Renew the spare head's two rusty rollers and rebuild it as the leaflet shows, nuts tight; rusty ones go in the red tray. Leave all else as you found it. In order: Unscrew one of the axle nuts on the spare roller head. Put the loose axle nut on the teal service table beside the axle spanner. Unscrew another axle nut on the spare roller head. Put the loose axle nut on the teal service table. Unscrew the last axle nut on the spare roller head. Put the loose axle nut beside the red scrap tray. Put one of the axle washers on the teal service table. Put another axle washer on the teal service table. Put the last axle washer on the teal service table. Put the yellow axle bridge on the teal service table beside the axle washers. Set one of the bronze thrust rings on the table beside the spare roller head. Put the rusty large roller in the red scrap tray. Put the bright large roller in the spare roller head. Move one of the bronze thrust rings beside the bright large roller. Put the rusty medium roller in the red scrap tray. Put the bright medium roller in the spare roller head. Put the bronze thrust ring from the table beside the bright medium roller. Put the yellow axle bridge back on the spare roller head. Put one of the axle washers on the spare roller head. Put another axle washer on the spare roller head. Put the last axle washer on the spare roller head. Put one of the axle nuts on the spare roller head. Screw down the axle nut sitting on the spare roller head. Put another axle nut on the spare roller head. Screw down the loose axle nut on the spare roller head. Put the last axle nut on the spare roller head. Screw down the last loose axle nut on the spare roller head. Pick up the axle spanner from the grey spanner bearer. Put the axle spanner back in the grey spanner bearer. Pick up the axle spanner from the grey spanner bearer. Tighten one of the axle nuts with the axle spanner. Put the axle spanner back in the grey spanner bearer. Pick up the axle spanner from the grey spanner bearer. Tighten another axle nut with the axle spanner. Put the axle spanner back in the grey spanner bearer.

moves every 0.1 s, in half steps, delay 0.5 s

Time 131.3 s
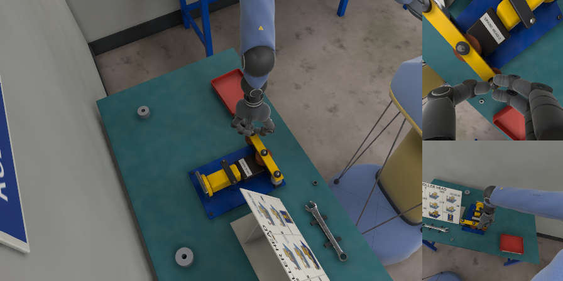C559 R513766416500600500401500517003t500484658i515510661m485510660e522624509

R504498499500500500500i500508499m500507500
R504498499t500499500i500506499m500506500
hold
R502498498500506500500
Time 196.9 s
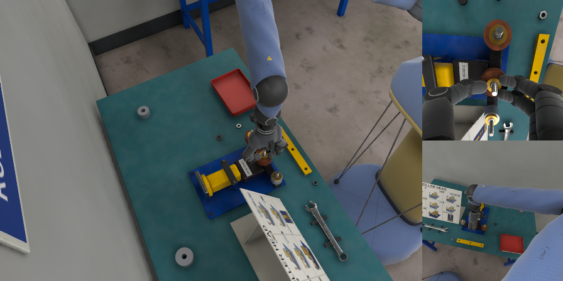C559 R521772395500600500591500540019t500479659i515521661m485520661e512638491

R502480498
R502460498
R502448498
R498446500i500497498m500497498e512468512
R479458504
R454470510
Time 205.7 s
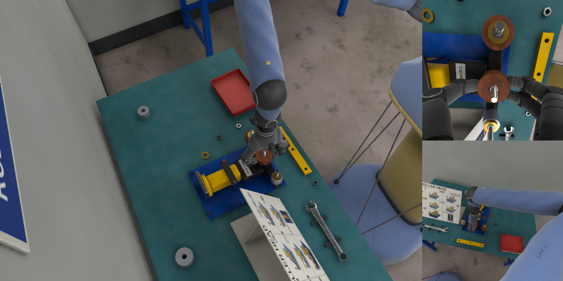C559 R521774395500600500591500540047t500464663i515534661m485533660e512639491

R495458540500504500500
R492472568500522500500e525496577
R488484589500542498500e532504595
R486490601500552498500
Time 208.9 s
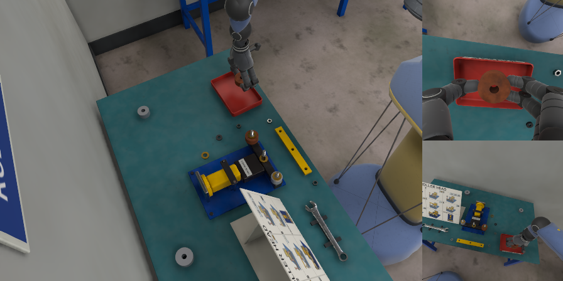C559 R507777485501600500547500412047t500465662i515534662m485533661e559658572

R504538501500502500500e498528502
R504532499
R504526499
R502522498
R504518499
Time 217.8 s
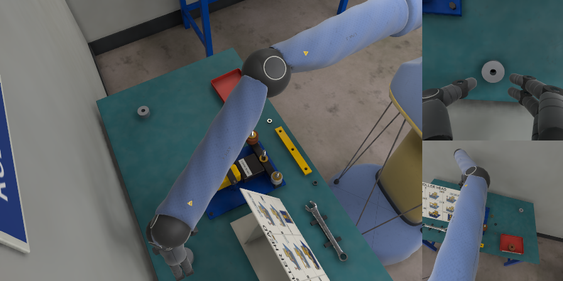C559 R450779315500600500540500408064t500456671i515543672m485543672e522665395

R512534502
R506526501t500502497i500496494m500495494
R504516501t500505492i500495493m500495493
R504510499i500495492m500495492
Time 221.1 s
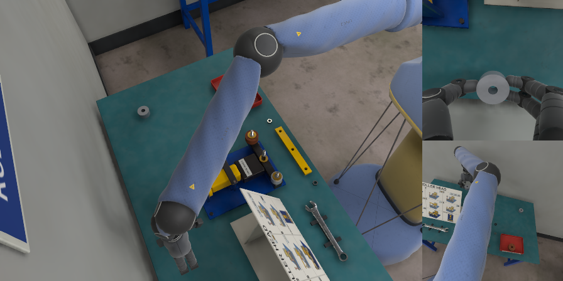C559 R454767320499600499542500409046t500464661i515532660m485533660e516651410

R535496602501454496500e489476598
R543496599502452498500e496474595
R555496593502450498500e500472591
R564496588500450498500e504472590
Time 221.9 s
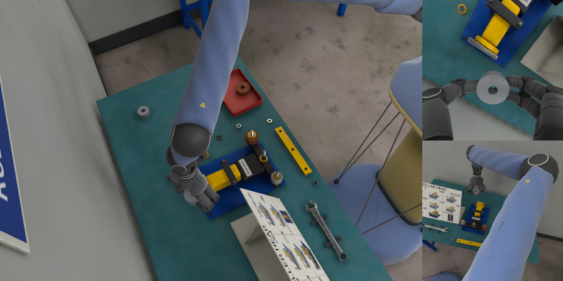C559 R467755359499600500586501450046t500464661i515532660m485533660e511630456

R599496548501454496500e511486551
R600494546501456496500e512486545
R598496544502458498500e511488541
R596500543502460498500e510492538
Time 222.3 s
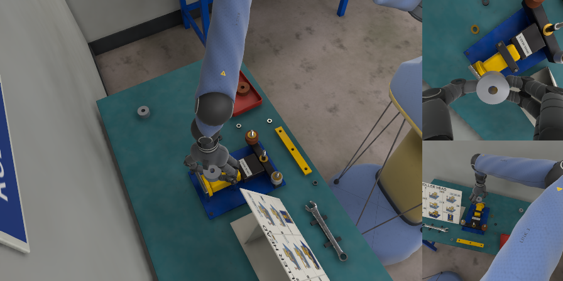C559 R483755376499600500599501485046t500464661i515532660m485533660e514623474

R588506540500464498500e508498536
R564514530500478498500e502506523
R538522517500492498500
R517516505
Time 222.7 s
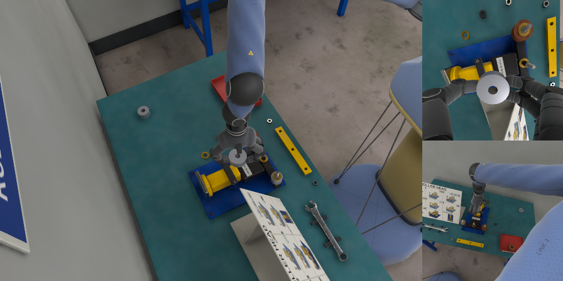C559 R504755387499600499598501519046t500464661i515532660m485533660e517619485

R506504501
hold
hold
R506504499
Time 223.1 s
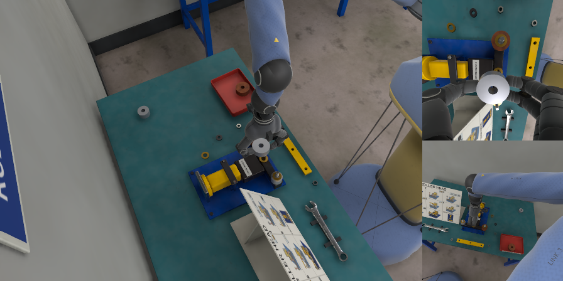C559 R520758395499600500592501540046t500464661i515532660m485533660e518620489

R506514501
R504522501
R502524498
R502524498
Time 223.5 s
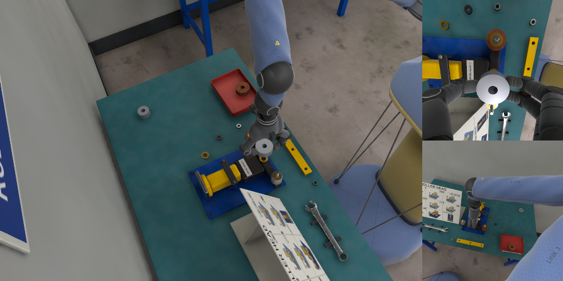C559 R521760395500600500592500540046t500464661i515532660m485533660e517620490

R502522498
R504518499
R502512498e497510495
R502504498500498500500
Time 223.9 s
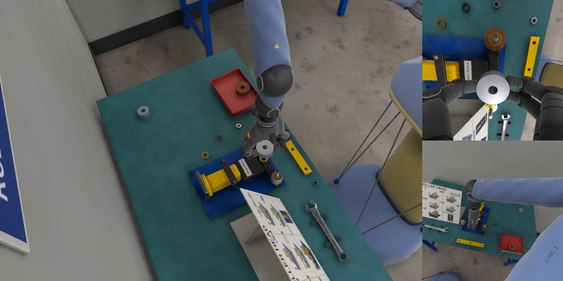C559 R522765395500600500592500540046t500464661i515532660m485533660e516624488

hold
R504494499500500500500
hold
R502496498
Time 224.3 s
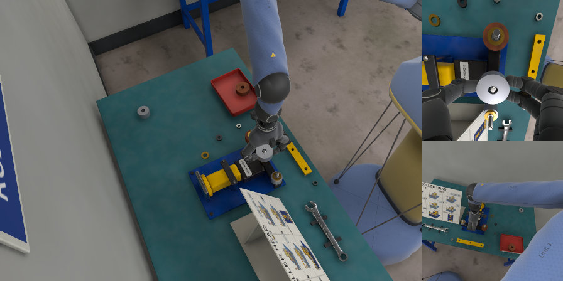C559 R522770395500600500592500540046t500464661i515532660m485533660e514627487

R502506498e492532509
R503518496e485558514
R502524498
R502524498
R505512497
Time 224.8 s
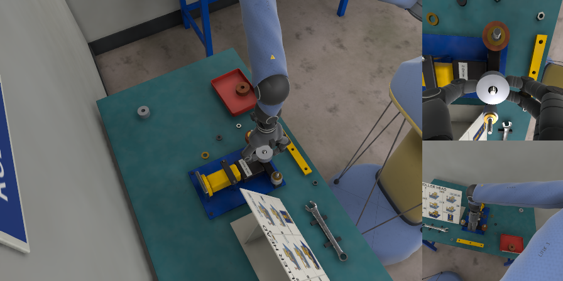C559 R522771395500600500591500541046t500464661i515532660m485533660e514628487

R505500497
hold
hold
R502494498t500507498i500495499m500494498
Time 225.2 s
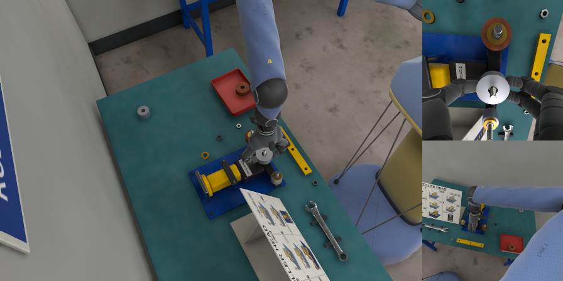C559 R521776396500600500591500541046t500464661i515532660m485533660e512636488

R502488498t500501500i500499500m500499500
R504484499t500498502i500501500m500501500
R504484499t500498504i500503501m500503502
R502484498t500496506i500504503m500504504
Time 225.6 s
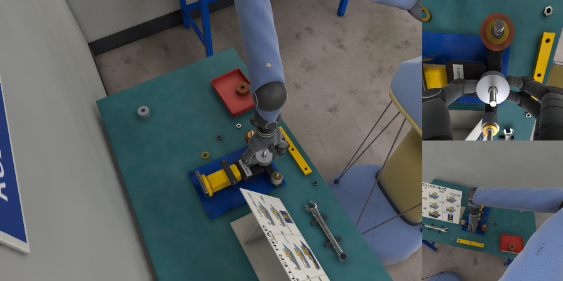C559 R522778395500600500591500541046t500464661i515532660m485533660e511637488

R502486498t500493509i500506509m500505509
Rt500495507i500504509m500504508
Rt500498502i500505508m500504507
Rt500497501i500503504
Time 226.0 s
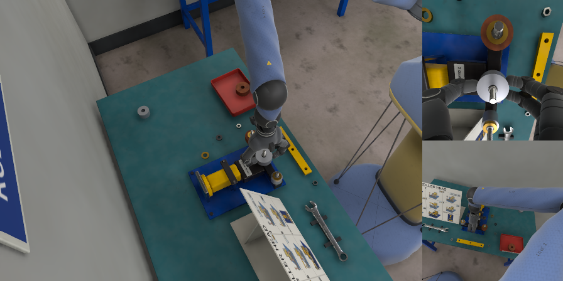C559 R522776395500600500591500541050t500462664i515534661m485535661e512636488

Rt500500499
R502494498t500502498i500496493m500496493
R502480498t500514490i500488488m500488488
R504466501t500514487i500488489m500488489
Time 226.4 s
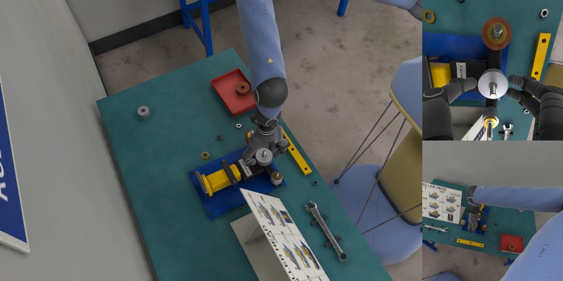C559 R522774395500600500591500541062t500456672i515540670m485541670e512635489

R504456501t500510489i500490494m500490494
R502450498i500499498m500498498e512468510
R503450496i500497500m500497500
R500454500t500502500i500498500
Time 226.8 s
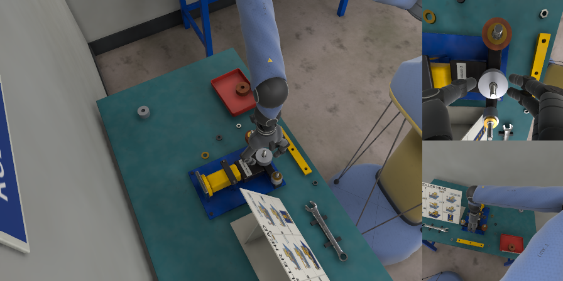C559 R522773395500600500591500541055t500459669i515537666m485537666e513634489

R492468521t500494505m500498500
R482480546t500502501
R474490568i500499500e521504575
R468496580e525508579
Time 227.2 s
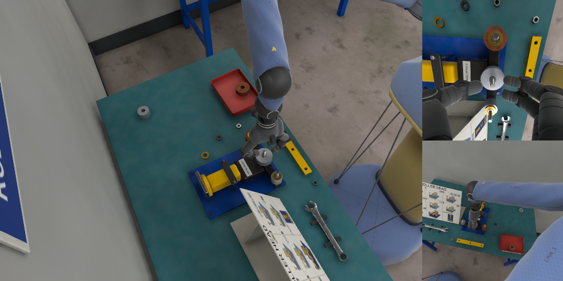C559 R522763395500600500591500541037t500469658i515529660m485529660e515627491

R472502564e519512566
R483506542t500501499
R493502519
hold
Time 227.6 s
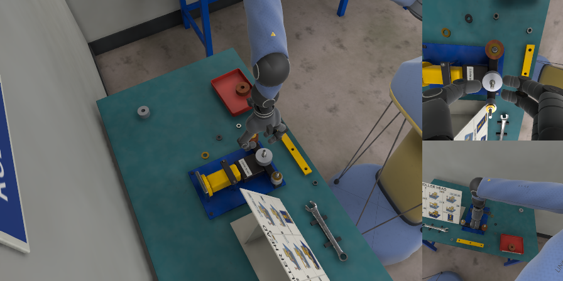C559 R518758405500600500591500540035t500470660i515527660m485527660e519625503

hold
R502516498t500504500i500496500m500496500
R500534500t500501500i500499500m500499500
R500544502t500503499i500497499m500498499
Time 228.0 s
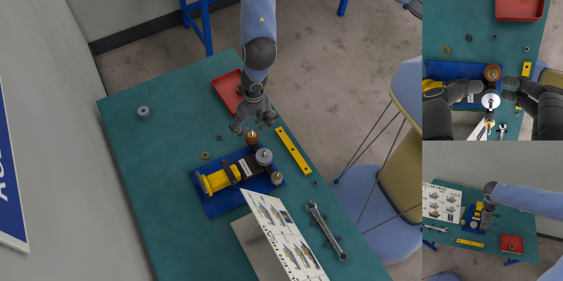C559 R513759416501600499591500541033t500472659i515527660m485527660e522627513

R498544500t500499500i500499500m500499500e488542500
R502536498t500501500i500498500m500498500e489548506
R502524498t500501501e492544509
R504510499500500502500t500501500m500499500e497526508
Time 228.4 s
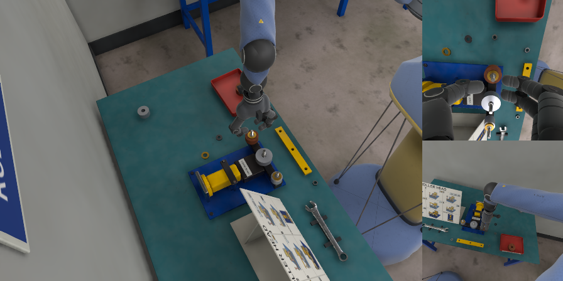C559 R513763416501600500591499541028t500474658i515525660m485525660e521630512

R504502499t500499500m500501500
Rt500501500m500499500
Rt500504500i500496500m500496500
Rt500505500i500495500
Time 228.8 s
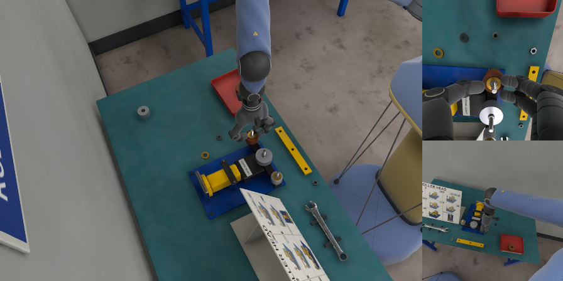C559 R512772416501600500591499541027t500474658i515523660m485524660e518638512

Rt500505500m500496500
Rt500504500i500501500m500496500
Rt500499500i500499499m500500501
Rt500500499i500497499m500499500
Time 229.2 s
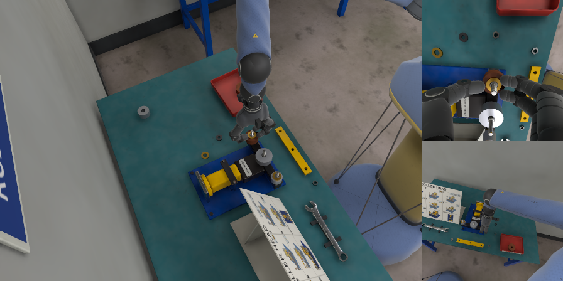C559 R512772416500600500591500541025t500476659i515522660m485523660e518639512

Rt500501498m500498498
Rt500500499m500499499
Rt500501500m500498499
Ri500497499
hold
Rt500502499
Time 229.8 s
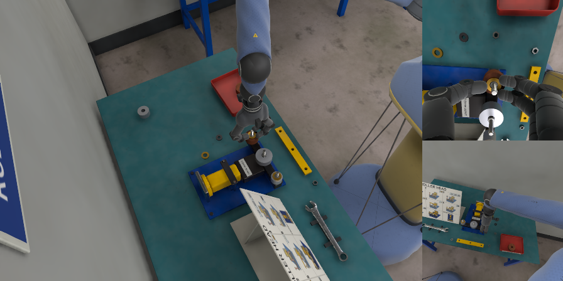C559 R512772416500600500591500541019t500478658i515520660m485520660e518639512

Ri500496498
R502494498t500503499m500497499
R502478498
R502460498
R502450498
R505450495
R512462476
R523478451e488484455
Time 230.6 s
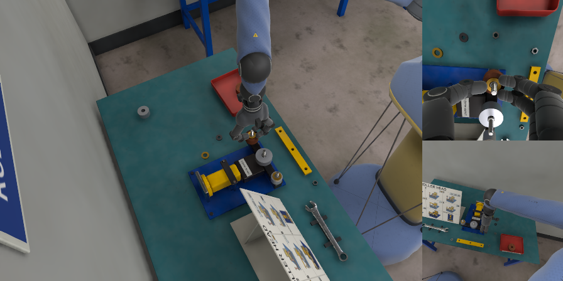C559 R512771416500600500591500541019t500479658i515520660m485520660e519638513

R533490429e478488427
R539496418e475494421
R535502431e480504431
R524504454e487506457
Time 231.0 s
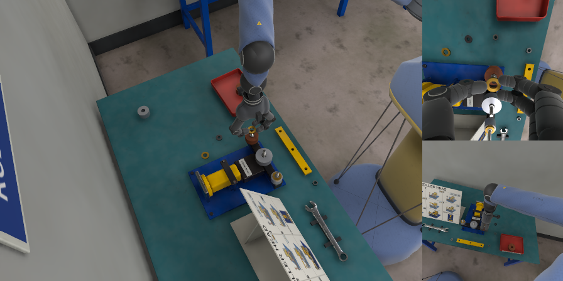C559 R513761414500600500591500540019t500478659i515520660m485519660e520633513

R512502478
hold
hold
hold
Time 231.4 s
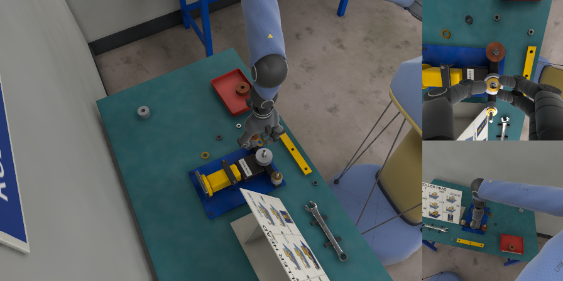C559 R520760398500600501591500540019t500478659i515520660m485519660e515631496

hold
R503498496
hold
hold
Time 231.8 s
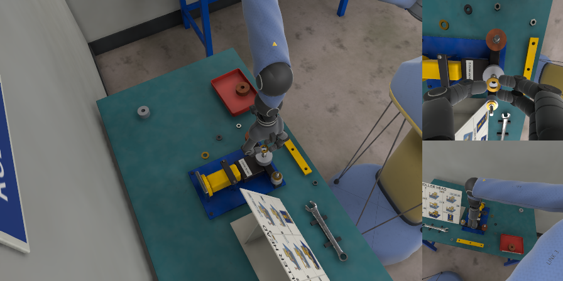C559 R521761395500600500591500540019t500478659i515520660m485519660e514631493

hold
R504506501
R504514501
R504514499
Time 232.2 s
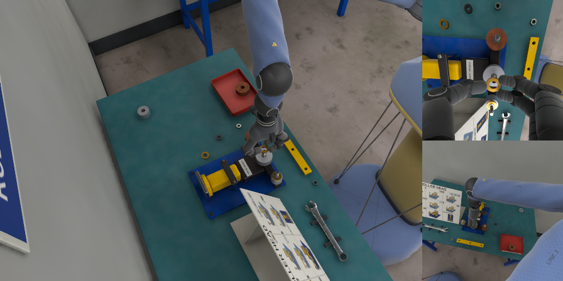C559 R521761395500600500591500541019t500478659i515520660m485519660e514631493

R504514499
R502520498
R502526498
R502528498
R504526499
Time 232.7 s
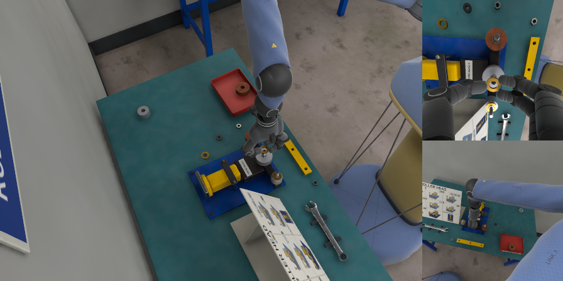C559 R521763395500600500591500541019t500478659i515520660m485519660e514633493

R504514499
hold
hold
Rt500502499m500499500
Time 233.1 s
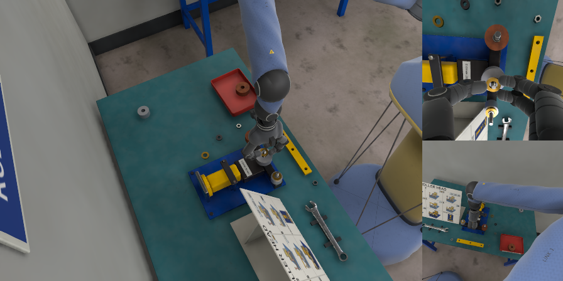C559 R521769395500600500591500541019t500478659i515520660m485519660e512637492

Rt500501500i500499500
R502496498t500499500i500501500m500501500
R502494498t500498500i500502500m500502500
Rt500496500i500504500m500504500
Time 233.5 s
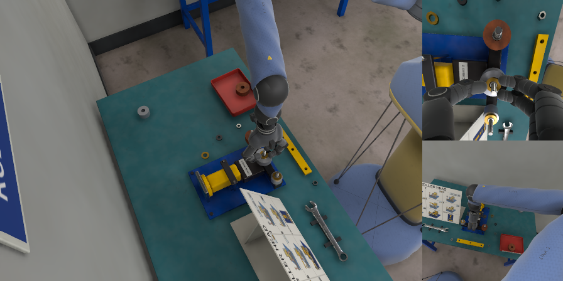C559 R522772395500600500591500541019t500478659i515520660m485519660e512638491

Rt500496500i500505500m500505500
hold
hold
hold
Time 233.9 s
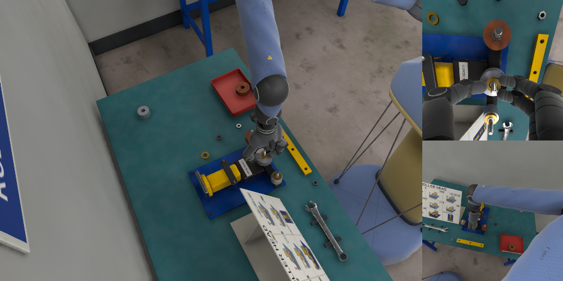C559 R521772395500600500591500541020t500478659i515520660m485520660e512638491

hold
R502498500
hold
hold
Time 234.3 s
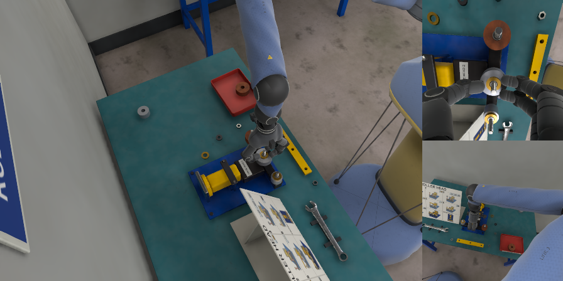C559 R521771395500600500591500541029t500474659i515525660m485525660e512638491

hold
R504482499t500493501i500507500m500507500
R504464499t500488503i500512503m500512503e507480505
R502456498e510470510
R502454502m500507503
R495456519
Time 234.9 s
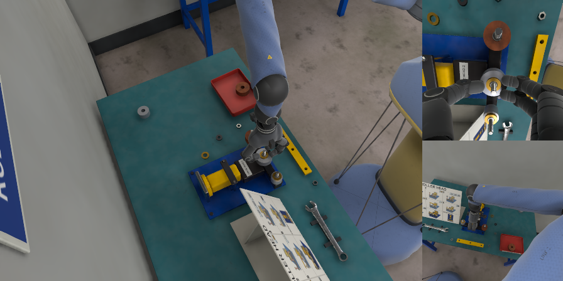C559 R521772395500600500591500541029t500474659i515525660m485525660e512638492

R485460538
R472476564
R467492582e526506584
R473502570e522508569
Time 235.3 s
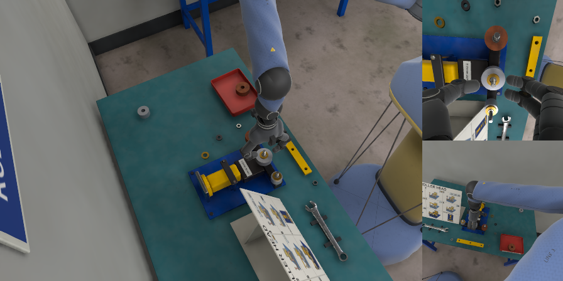C559 R521763396500600500591500540051t500463662i515536663m485536663e514632493

R482504546
R492504521
hold
hold
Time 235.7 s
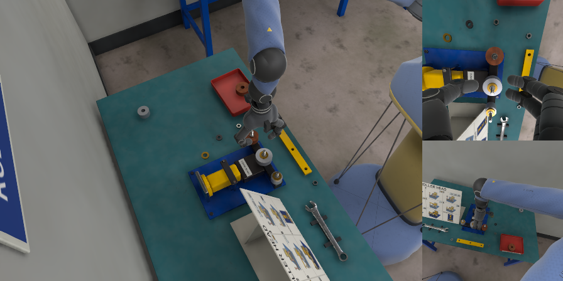C559 R516758409500600500591500540053t500462662i515537663m485537664e519631509

hold
R502514500
R500532502
R498546500
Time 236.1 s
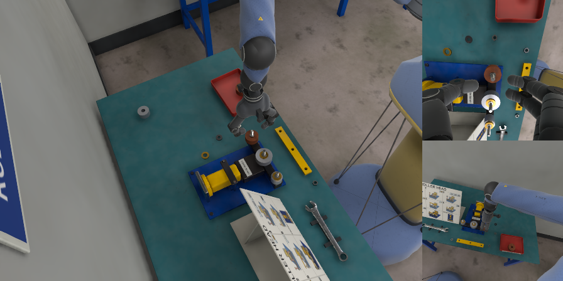C559 R513759416500600500591500541053t500462662i515537663m485537664e521632515

R500550500
R500540500e492524497
R504528501
R504522499
